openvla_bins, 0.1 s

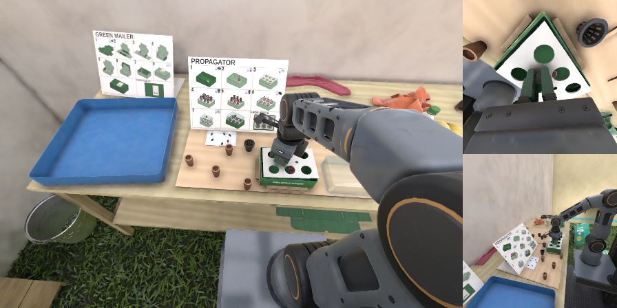R 150 14 580, 0 59 80, 56 -67 49, 10. Base. Camera 553, 0 -59 -81

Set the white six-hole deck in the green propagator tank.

128 128 128 128 127 129 20 128 128 128
